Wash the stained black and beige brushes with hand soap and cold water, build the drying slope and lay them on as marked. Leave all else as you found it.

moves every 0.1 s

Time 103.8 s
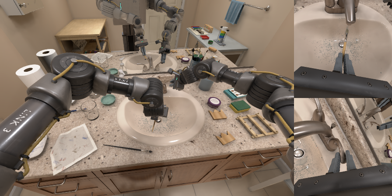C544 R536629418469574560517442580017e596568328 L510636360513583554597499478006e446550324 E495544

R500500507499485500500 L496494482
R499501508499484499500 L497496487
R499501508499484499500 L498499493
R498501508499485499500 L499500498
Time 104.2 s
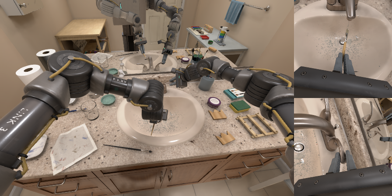C544 R535629420456574551498442582017e593566330 L509634356513583554598500478006e445549324 E495544

R498501508499485500500
R498501507500486500500e478490510
R498501505500491499500e484491506
R499501504500496499500
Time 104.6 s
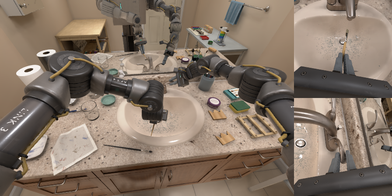C544 R535629422449574544485442580017e587563333 L509634356513583554597500478006e446549324 E495544

hold
hold
hold
hold
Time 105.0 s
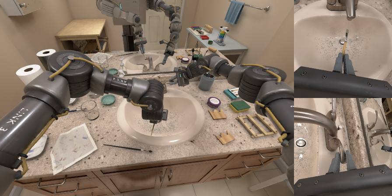C544 R535629422449574543485442580017e587563333 L509634356513583554598500478006e446549324 E495544

hold
L500502503
hold
hold
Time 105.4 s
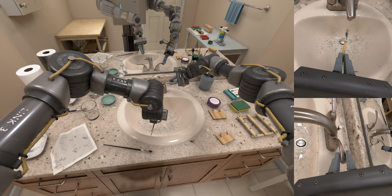C544 R535629422449574543485442580017e587563333 L509634356513583554598500478006e446549324 E495544

hold
R499501505500499500528 L504502498501504500500
L510503494501508499500
L516503489501513498500
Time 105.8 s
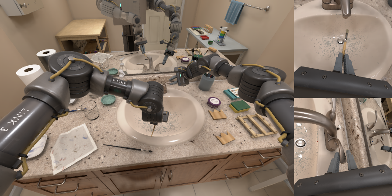C544 R535629423448574544485442580028e587563333 L511635354517582554596499471006e445549324 E495544

R499500503 L520503486502516498500
R502494497 L522503482502518497500
R506485493e515486497 L523501480502518497500
R511476489500501500500 L523501480502518497500e495502500
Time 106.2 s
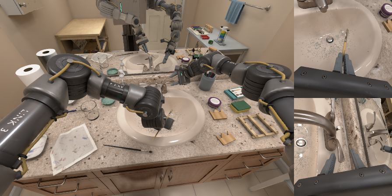C544 R537625421448574543484442580045e588561332 L521636347533580550585497448006e443551324 E495544

R514472485499502501500 L523502480503518497500
R517473480498507503500 L523503481503518497500
R518478475497512506500 L523502481502518497500
R517482472496515508500 L523502480502519498500
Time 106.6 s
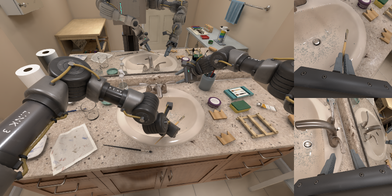C544 R543615412450572547498444583045e604555326 L530637339548577543569497428006e443553324 E495544

R515487472496516508500 L522502480502519498500
R514491474496516508500 L522502480502518497500
R514492475495516508500e530507477 L522502480502518497500
R514492475495516509500 L521503480502518497500
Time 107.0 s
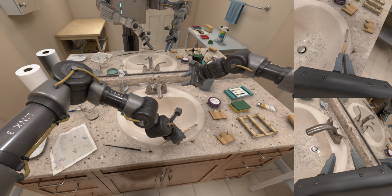C544 R550611402454570554524451584045e619556317 L540638330560574531548498412006e443556324 E495544

R514492474496516508500 L521503480502518497500
R514492474496516508500 L521502480502518497500
R514492473495516508500 L521502479502518497500
R514492474495516508500 L520507480502517497500
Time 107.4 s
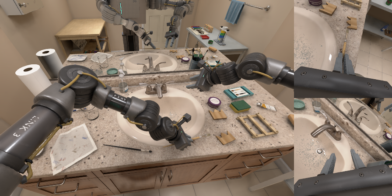C544 R556608391459568560548460578045e629557308 L548639322569571516524499403006e445559324 E495544

R514492474496516508500 L518512482502516498500
R514493474496516508500 L511518489501510499500e509513497
R515492473496517508500 L505520495
R515492473495517508500 L500517498
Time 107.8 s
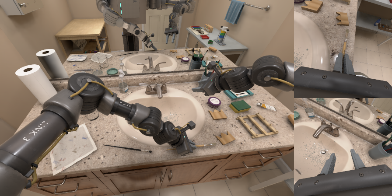C544 R561605381465568565567469568045e635556300 L552645318571570509512500401006e449565322 E495544

R514492473495516508500 L499510500e498515498
R514492474496516508500 L499504501e497510499
R514492474496516508500 Le497503500
R515493474495517508500
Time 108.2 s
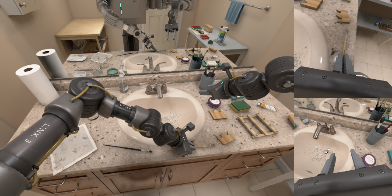C544 R568602369474568568585483549045e641554294 L552648318571570509512500401006e448569322 E495544

R515492474495517508500
R515493473496517508500
R514493474496516508500e505487488
R512494478496513507500
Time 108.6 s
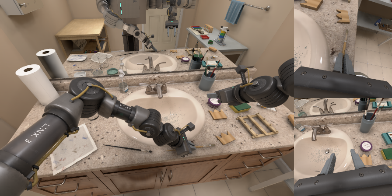C544 R574599358482569570596496529045e643550289 L552648318571569509512500401006e448569322 E495544

R509496484497510505500
R504499492
R501500498499502501500
R500500500
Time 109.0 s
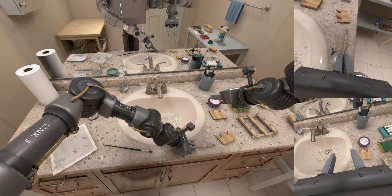C544 R576598355484570569598500522045e644548287 L552648318571569509513500401006e448569322 E495544

hold
hold
hold
hold
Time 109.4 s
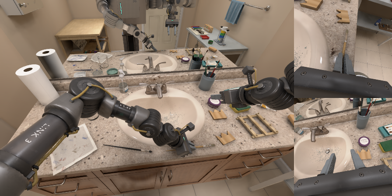C544 R576598355484570569598500522045e644548287 L552648318571569509513500401006e448569322 E495544

L500499499
hold
hold
hold
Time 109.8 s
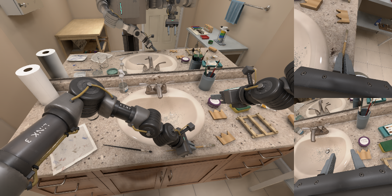C544 R576598355484570569598500522045e644548287 L552648318571570509513500401006e448569322 E495544

L500500499500500500524
hold
hold
hold
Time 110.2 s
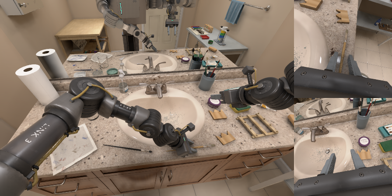C544 R576598355484570569597500522045e644548287 L552648318571570509513500401030e448569322 E495544

hold
hold
hold
hold
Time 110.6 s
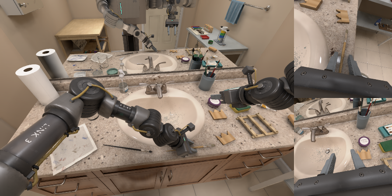C544 R576598355484570569597500522045e644548287 L552648318571570509513500401030e448569322 E495544

L499496500
L497489500
L491480500499498500500
L483473501497496501500
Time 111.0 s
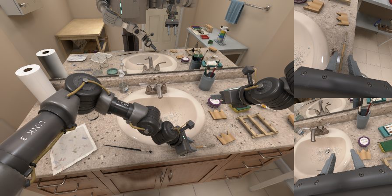C544 R576598355484570569597500522045e644548287 L550642318571570509514499401030e446566323 E495544

L474474503495491501500
L465482504493487502500
L461490504491485502500e471485503
L460493505490484503500
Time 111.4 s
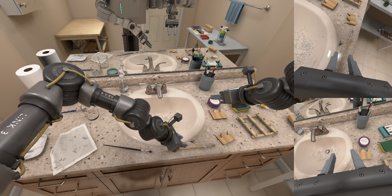C544 R576598355484570569597500522045e644548287 L536636320567573515532489406030e436558324 E495544

L460493506490483503500
L461494505491484503500
L460494505491484503500
L460494505490484503500
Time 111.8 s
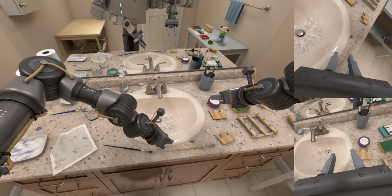C544 R576598355484570569597500522045e644548287 L520633322560578520554479418030e424553324 E495544

L459493505490483503500e475482497
L460494505490484503500e476482496
L460494505491484503500e476482495
L460493504491484503500e476483494
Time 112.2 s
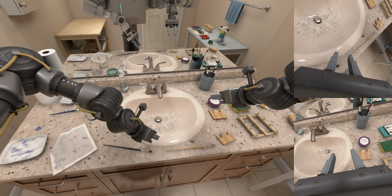C544 R576598355484570569597500522045e644548287 L503630324552582522572471436030e413546323 E495544

L460493504490484503500e474481492
L460493505490483503500
L460494504490484503500
L460493504490484503500
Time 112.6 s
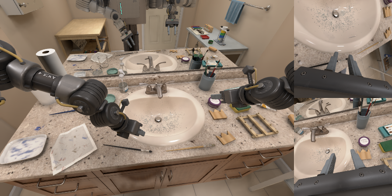C544 R576598355484570569597500522045e644548287 L486627325544587521585467459030e402538319 E495544

L459494504491484503500
L460494504491484503500
L459493503490483503500e476485486
L460493503490483503500e477484485
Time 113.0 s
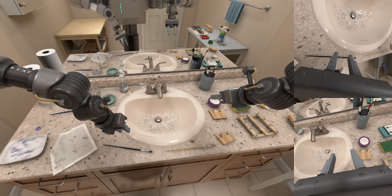C544 R576598355484570569597500522045e644548287 L470625327536591518593466485030e391534313 E495544

L461493504491484503500e476485484
L460494504491484503500
L459493504490484503500
L461493503490484503500
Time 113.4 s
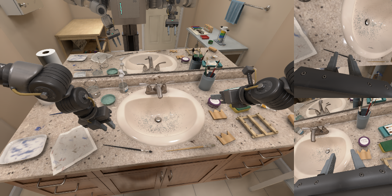C544 R576598355484570569597500522045e644548287 L453622328529595513595469512030e381529306 E495544

L461493503491484503500
L460493503491484503500
L460493503490484503500e483491483
L460493503490483503500
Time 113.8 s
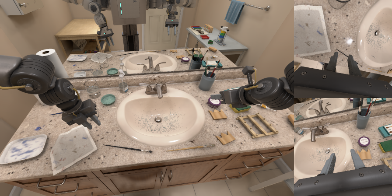C544 R576598355484570569597500522045e644548287 L437619329523597506590476537030e372526299 E495544

L460493503490483503500
L461493503491484503500
L460492503491484503500
L461493502490484503500
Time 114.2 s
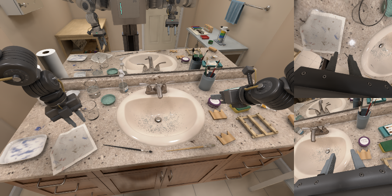C544 R576598355484570569597500522045e644548287 L421616330519598498579486559030e366524292 E495544

L461493502490483503500
L461492503491484503500
L465493503492485503500e493504494
L472495502493489503500e497503498
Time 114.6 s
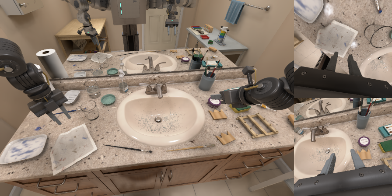C544 R576598355484570569597500522045e644548287 L407613331517598491566496575030e363525288 E495544

L483497501495493502500
L493498500
hold
hold
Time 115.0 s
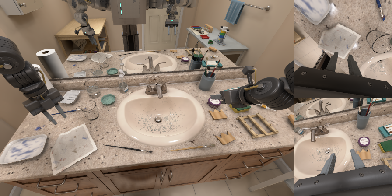C544 R576598355484570569597500522045e644548287 L403612331517598487561500579030e363525288 E495544

L500500500
R500499500
R500495500e500495500 L500496500e500496500
R500489500e500487501 L500489500e500489500
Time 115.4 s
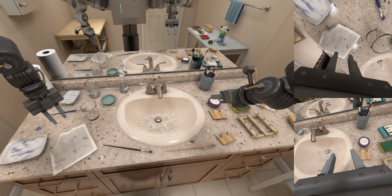C544 R576598355484570569598500522045e644548287 L403612331516598487561500579030e363525288 E495544

R500481499e499480501 L500480500e500481499
R500474499e499478501 L500474500e500477499
R500474499e499477501 L500474499e500477499
R499477500e500478501 L500477500e500478499
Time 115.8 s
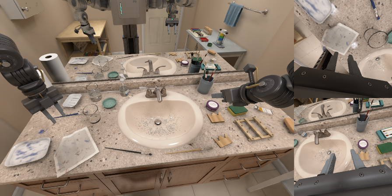C544 R576596355484570569598500522045e644547287 L403610331516598487561500579030e363524288 E495544

R500482500e500481501 L500482500e500481500
R500481501e500481500 L500482500e500481500
R500481500e500481500 L500481500e499481500
R500480500e500479500 L500479500e499479500
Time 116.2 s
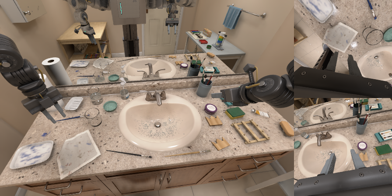C544 R576596355484570569597500522045e644548287 L403611331516598487561500579030e363525288 E495544

R500478499e500478500 L500478500e500478500
R500481500e500480500 L500481500e500480500
R500487500e500484500 L500488500e499484501
L500495500
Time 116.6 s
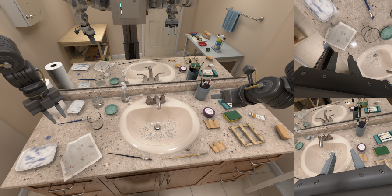C544 R576598355484570569598500522045e644548288 L403612331516598487561500579030e363525288 E495544

hold
hold
R500499500
hold
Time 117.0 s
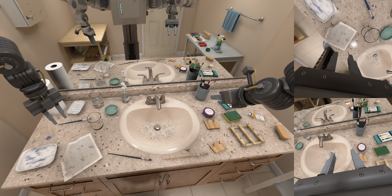C544 R576598355484570569597500522045e644548287 L403613331516598487561500579030e363525288 E495544

hold
B500500498
B500500494
B500500489
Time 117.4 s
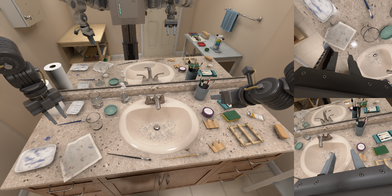C544 R576598355484570569598500522045e644548288 L403613331516598487561500579030e363525288 E495544

B500500484
B500500479
L501500500 B500500474
R501500499 B500500470
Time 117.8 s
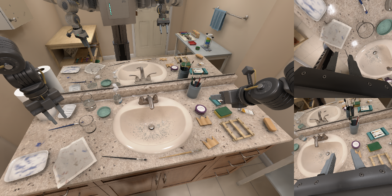C544 R576598355484570569598500522045e643548289 L403613331516598487561500579030e362525287 E495544

B500500465
B500500460
L501499500 B500500457
B500500453
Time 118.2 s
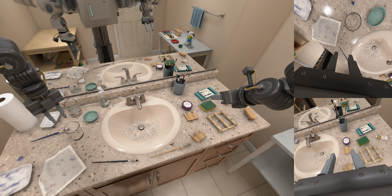C544 R576598355484570569597500522045e643548290 L403613331516598487561500579030e362525286 E495544

R501499500 B500500448
B500500444
B500500441
R501500499 L501500500 B500500438
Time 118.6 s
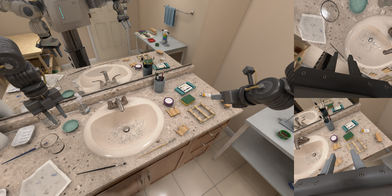C544 R576598355484570569597500522045e643548290 L403613331516598487561500579030e361525285 E495544

B500500434
B500500431
B500500429
B500500426
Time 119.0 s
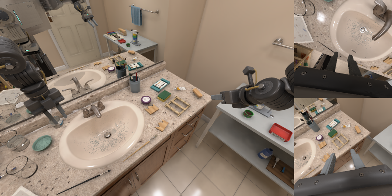C544 R576598355484570569597500522045e643548291 L403613331516598487561500579030e361525285 E495544

L500499500 B500500423
B500500420
R501500499 B500500419
B500500418
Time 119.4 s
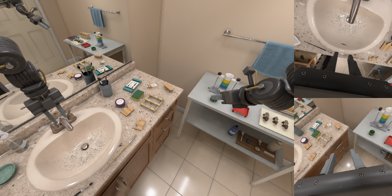C544 R576598355484570569597500522045e645548286 L403613332516598487561500579030e363525289 E495544

B500500416
B500500415
B500500414
B500500415
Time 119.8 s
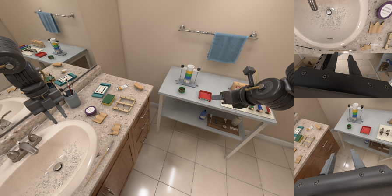C544 R576598355484570569597500522045e642548291 L403613332516598487561500579030e361525284 E495544

B500500414
B500500414
B500500413
B500500416
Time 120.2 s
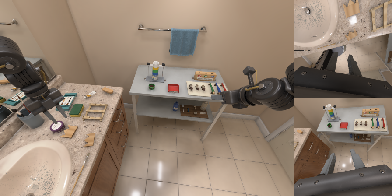C544 R576598355484570569597500522045e642548291 L403613332516598487561500579030e361525284 E495544

B500500416
B500500418
L500500499 B500500418
B500500420
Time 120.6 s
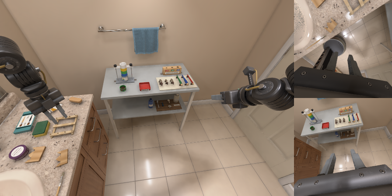C544 R576598355484570569597500522045e642548291 L403613332516598487561500579030e361525285 E495544

B500500422
B500500425
B500500428
B500500431
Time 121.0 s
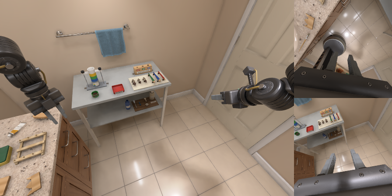C544 R576598355484570569597500522045e643548290 L403613331516598487561500579030e361525285 E495544

B500500434
B500500437
B500500441
R499500500 B500500444
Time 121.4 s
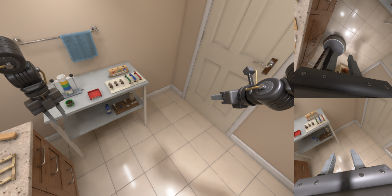C544 R576598355484570569597500522045e643548289 L403613332516598487561500579030e361525286 E495544

L499500499 B500500448
B500500452
B500500456
R499499500 B500500459
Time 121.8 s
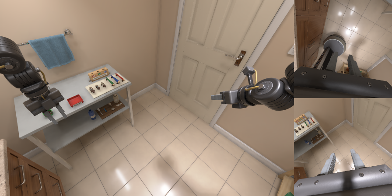C544 R576598355484570569597500522045e643548289 L403613331516598487561500579030e362525287 E495544

B500500464
B500500469
L499500500 B500500475
B500500479
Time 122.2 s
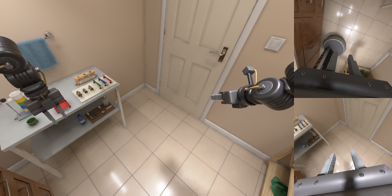C544 R576598355484570569597500522045e644548288 L403613331516598487561500579030e362525288 E495544

B500500483
R498500501 L499500499 B500500488
R499500501 B500500494
hold
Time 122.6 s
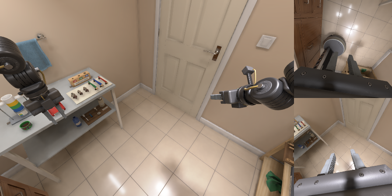C544 R576598355484570569597500522045e644548287 L403613331516598487561500579030e363525289 E495544

B502500504
B505500511
B509500520
B512500527
